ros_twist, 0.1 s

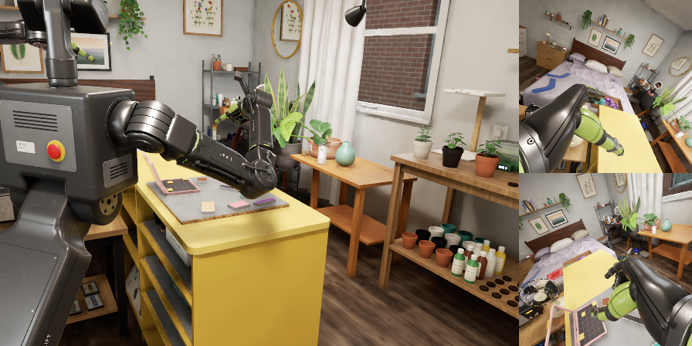R 576 -164 293, 4 84 -55, 100 1 10, 46, tips 15 3 125, 15 85 126, 6 44 75, -10 40 66, -21 39 60. L 424 284 486, 84 -30 -45, -39 -91 -12, 96, tips 15 12 123, 21 -106 124, 4 -106 125, -13 -107 122, -28 -104 102. Base. Camera -744 -720 511, 92 28 -28, 31 -95 4

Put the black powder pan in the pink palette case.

right_twist: {linear: {x: 0.036, y: -0.017, z: -0.145}, angular: {x: -0.64, y: 0.03, z: -0.11}}
right_gripper: {position: 0.031}
right_thumb: {thumb_x: 0.000, thumb_y: 0.041, thumb_z: -0.001}
right_index: {index_x: 0.000, index_y: -0.016, index_z: 0.001}
right_middle: {middle_x: 0.000, middle_y: 0.000, middle_z: 0.000}
right_ring: {ring_x: 0.000, ring_y: 0.000, ring_z: 0.000}
right_little: {little_x: 0.000, little_y: 0.000, little_z: 0.000}
left_twist: {linear: {x: 0.000, y: 0.000, z: 0.000}, angular: {x: 0.00, y: 0.00, z: 0.00}}
left_gripper: {position: 0.096}
left_thumb: {thumb_x: 0.000, thumb_y: 0.000, thumb_z: 0.000}
left_index: {index_x: 0.000, index_y: 0.000, index_z: 0.000}
left_middle: {middle_x: 0.000, middle_y: 0.000, middle_z: 0.000}
left_ring: {ring_x: 0.000, ring_y: 0.000, ring_z: 0.000}
left_little: {little_x: 0.000, little_y: 0.000, little_z: 0.000}
cmd_vel: {linear: {x: 0.000, y: 0.000}, angular: {z: 0.00}}
